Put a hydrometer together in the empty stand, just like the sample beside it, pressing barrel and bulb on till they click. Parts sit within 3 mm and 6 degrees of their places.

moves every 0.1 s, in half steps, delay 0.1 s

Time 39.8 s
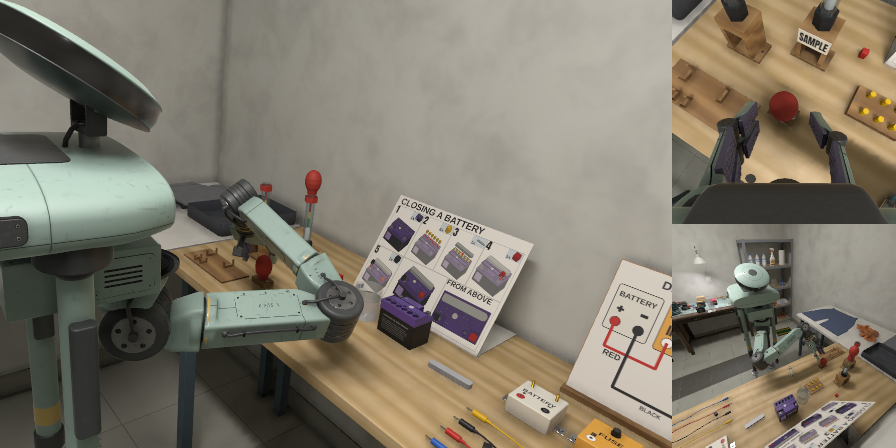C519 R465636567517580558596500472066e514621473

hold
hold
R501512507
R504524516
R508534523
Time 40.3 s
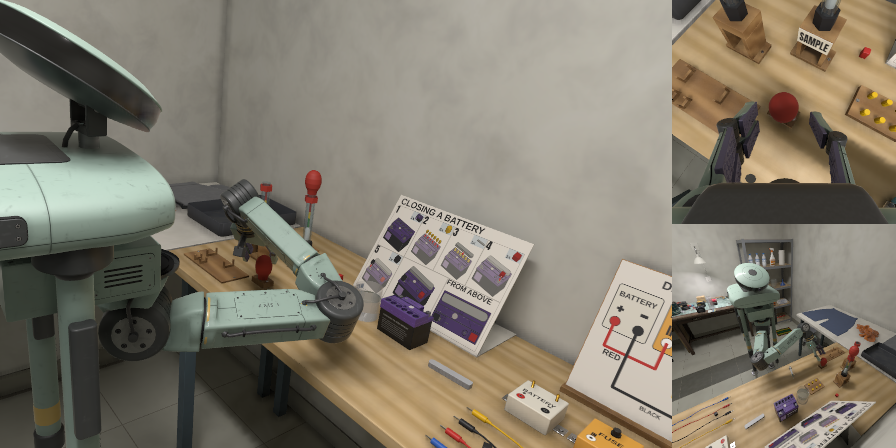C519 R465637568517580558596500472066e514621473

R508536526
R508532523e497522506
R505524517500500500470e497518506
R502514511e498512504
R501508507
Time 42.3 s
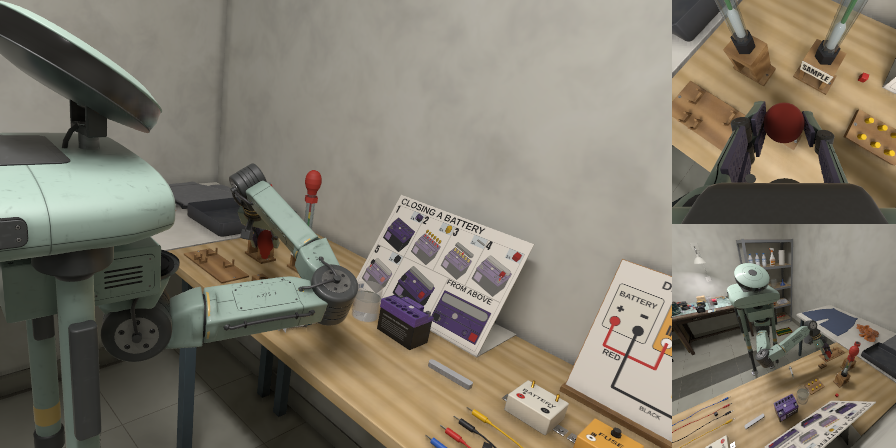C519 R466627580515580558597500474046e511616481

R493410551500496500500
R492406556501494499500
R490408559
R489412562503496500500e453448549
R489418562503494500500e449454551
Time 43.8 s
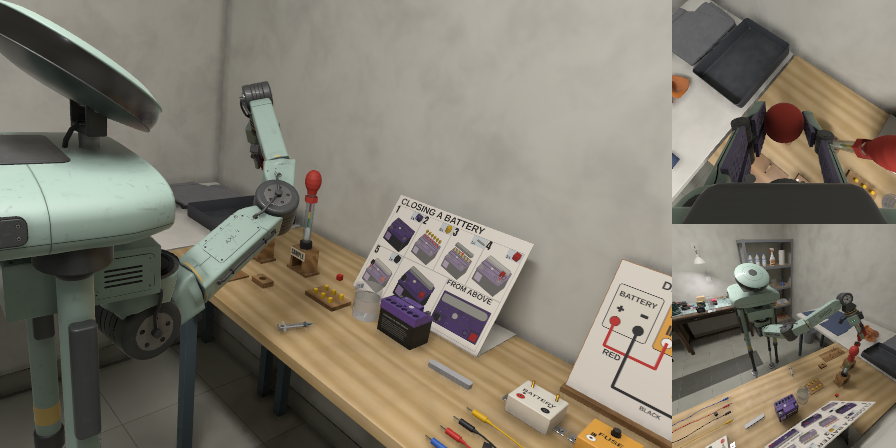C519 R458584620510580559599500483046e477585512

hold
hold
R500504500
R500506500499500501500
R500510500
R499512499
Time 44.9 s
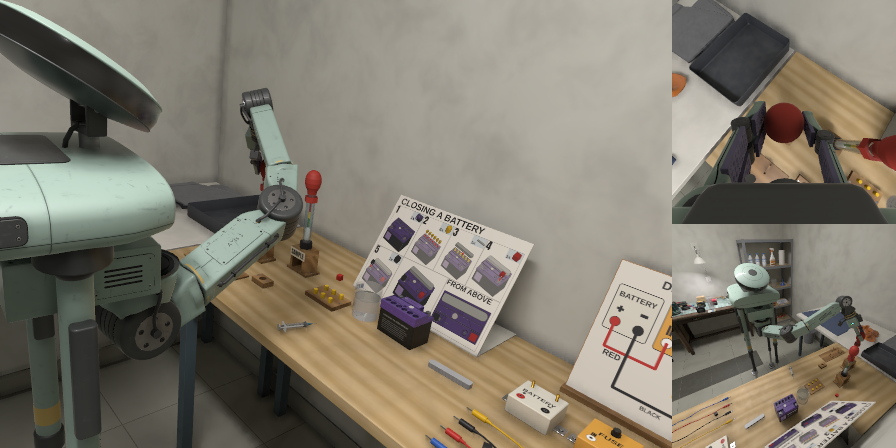C519 R459589620510580559598501483046e479587512

R500516500
R501520501
R501522501
hold
R501520504496500501500
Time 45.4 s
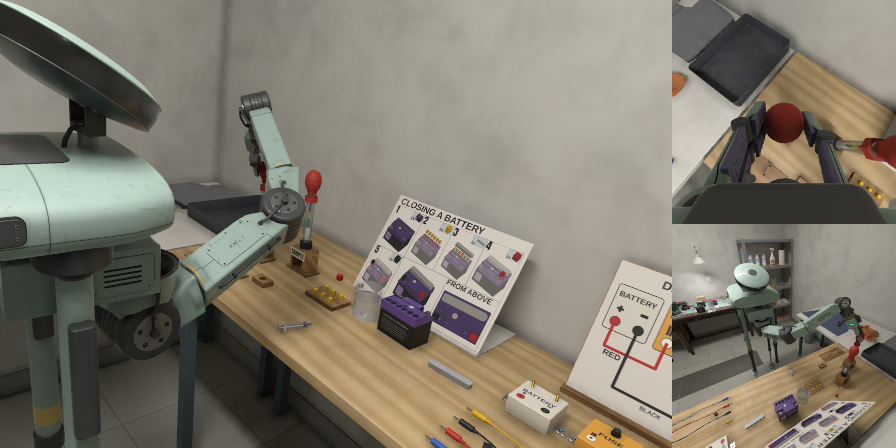C519 R458590620510579560599500483046e481588511

R501514504
R501506504
R503502503
R501496501
hold
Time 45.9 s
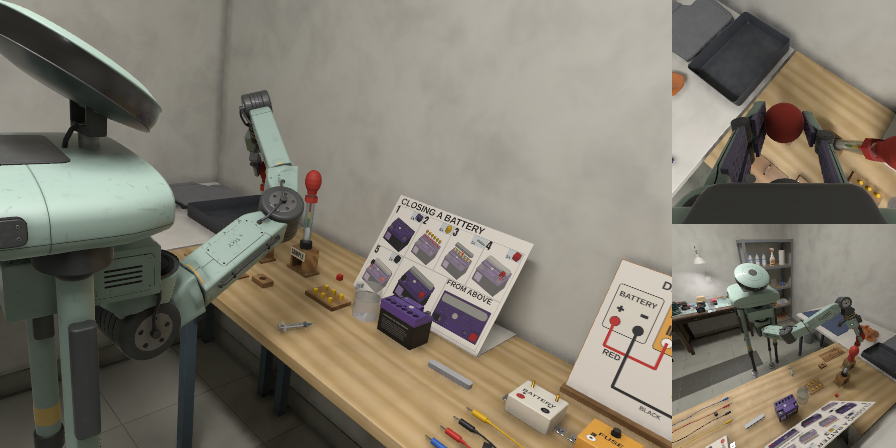C519 R459590620510580559599501483046e479588512

hold
hold
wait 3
R499498499
hold
hold
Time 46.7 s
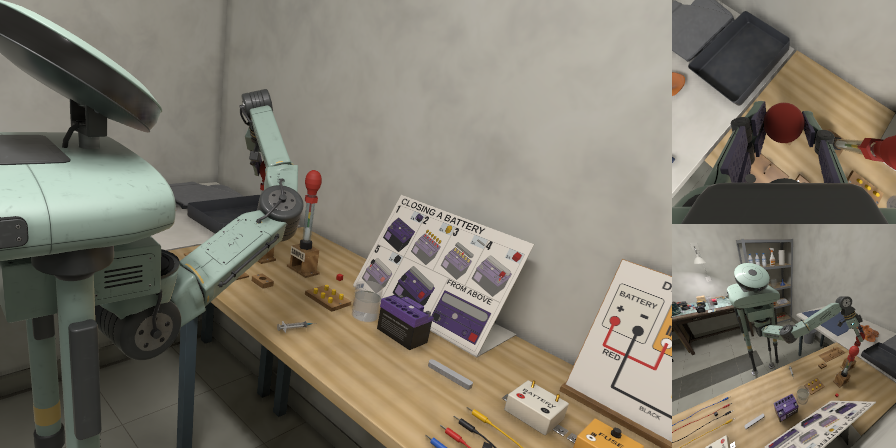C519 R458589620510580559599501483046e479587512

hold
R500502500500500500516
R500506500e501510504
hold
hold
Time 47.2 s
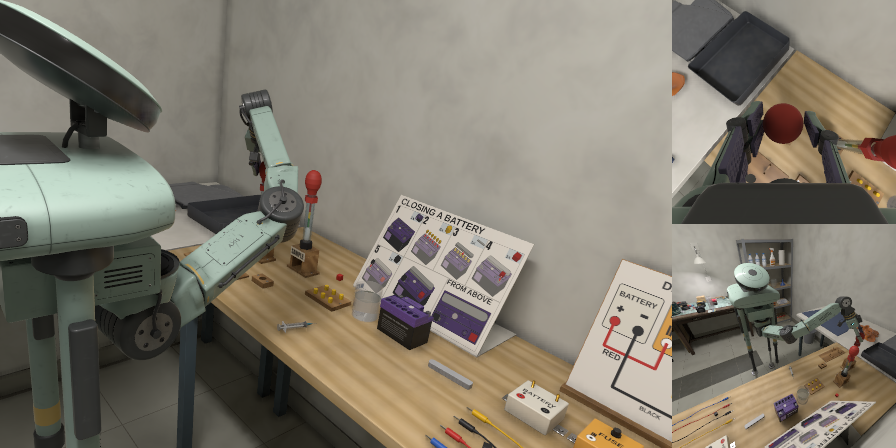C519 R458590620510580559599501483056e479588512

hold
hold
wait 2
R499492493500500500508
R498480486
R495462472
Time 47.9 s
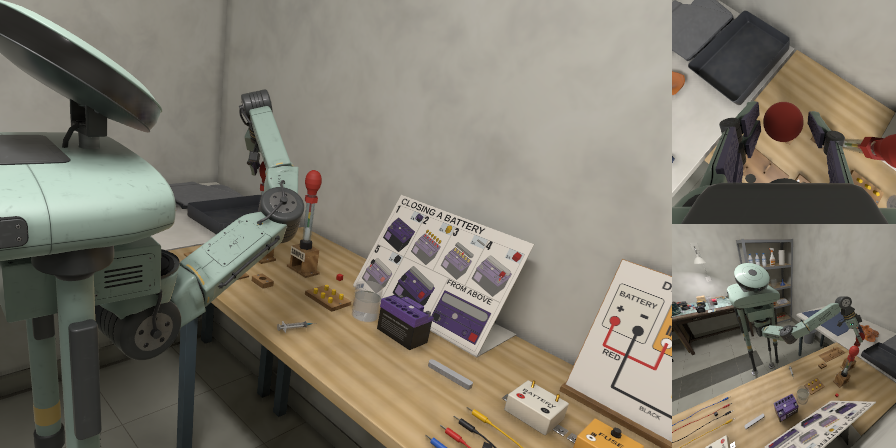C519 R458589619510580559599500483064e479588512

R494450462
R493440457
R493440457
R493452466
R497468476
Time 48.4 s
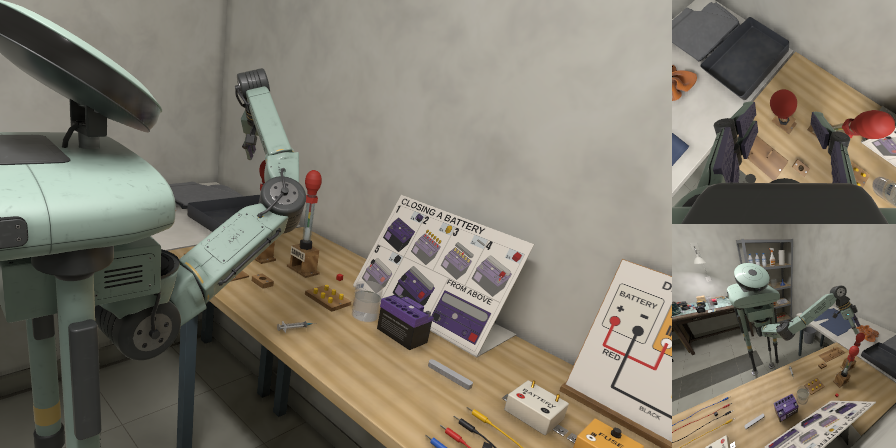C519 R457575609510580559599501483070e480581508

R499484487
hold
hold
R499500501
hold
hold
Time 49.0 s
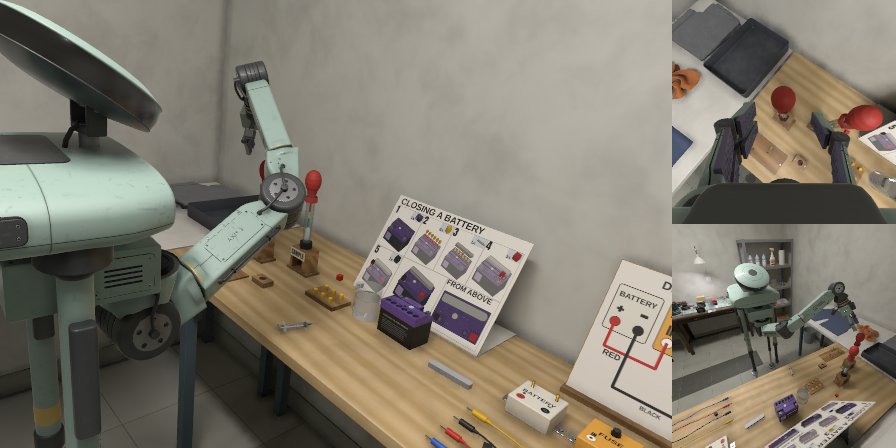C519 R456572607510580559599501483070e480579506

hold
hold
hold
hold
hold
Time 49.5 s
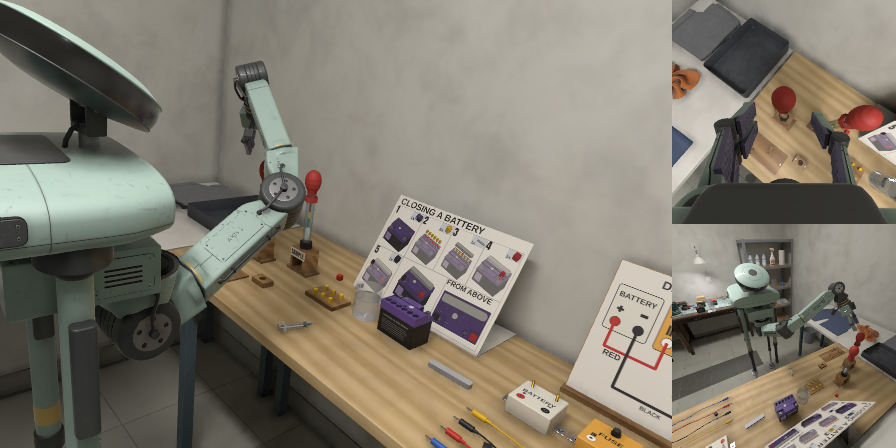C519 R456572607510580559599500483070e480578506

hold
hold
hold
hold
hold
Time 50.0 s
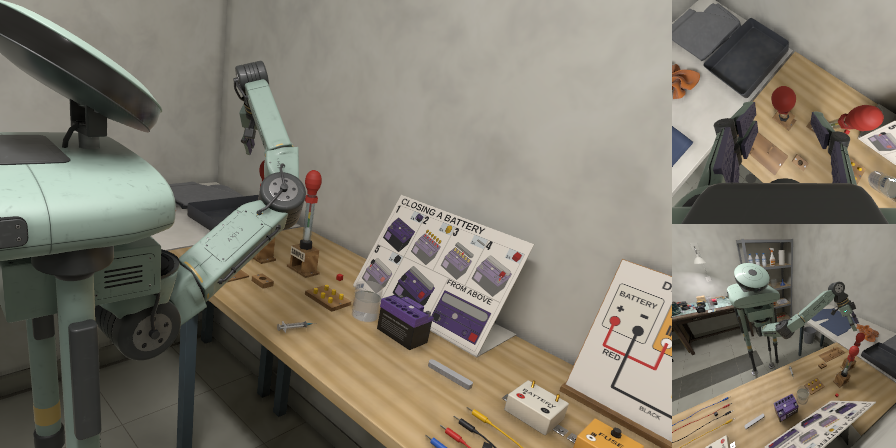C519 R456572607510580559599500483070e480578506

done
